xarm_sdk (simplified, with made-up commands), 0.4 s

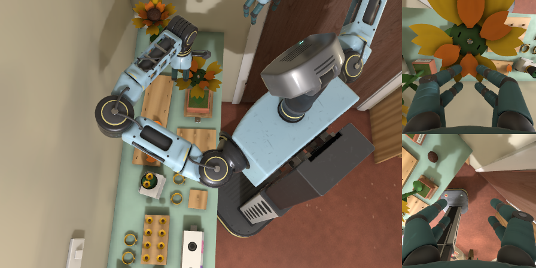R 398 -247 353, 1 0 -100, -1 -100 0, 74, tips 19 -45 131, 19 45 131, -19 45 131, -19 -45 131. L 419 81 276, 2 8 -100, -76 65 4, 23, tips 19 20 131, 19 -20 131, -19 -19 131, -19 19 131. Base. Camera -39 364 1284, 23 -19 -95, -63 -78 0
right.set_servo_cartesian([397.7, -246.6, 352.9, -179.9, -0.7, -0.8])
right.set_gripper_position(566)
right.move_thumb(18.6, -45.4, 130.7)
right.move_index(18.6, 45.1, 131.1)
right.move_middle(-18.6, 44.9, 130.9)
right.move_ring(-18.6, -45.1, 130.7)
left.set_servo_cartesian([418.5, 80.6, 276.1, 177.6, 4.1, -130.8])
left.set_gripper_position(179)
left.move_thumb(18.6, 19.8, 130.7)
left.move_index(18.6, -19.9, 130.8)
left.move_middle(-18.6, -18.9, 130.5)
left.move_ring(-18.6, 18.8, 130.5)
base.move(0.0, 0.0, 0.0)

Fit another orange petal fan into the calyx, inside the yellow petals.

right.set_servo_cartesian([397.3, -246.1, 353.1, -180.0, -0.7, -0.8])
right.set_gripper_position(569)
right.move_thumb(18.6, -46.2, 130.6)
right.move_index(18.6, 46.0, 131.0)
right.move_middle(-18.6, 45.8, 130.9)
right.move_ring(-18.6, -45.9, 130.7)
left.set_servo_cartesian([418.1, 81.1, 273.9, 177.6, 4.1, -130.8])
left.set_gripper_position(67)
left.move_thumb(18.6, 18.5, 131.0)
left.move_index(18.6, -17.4, 130.3)
left.move_middle(-18.6, -18.9, 130.6)
left.move_ring(-18.6, 18.7, 130.6)
base.move(0.0, 0.1, 0.0)
